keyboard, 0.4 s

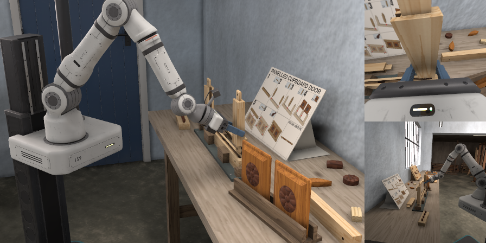R 182 579 1545, 85 49 19, 22 0 -98, 50. Base. Camera 739, -1 33 94, 100 2 0

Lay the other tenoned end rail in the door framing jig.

> d1 f5 s1 x10
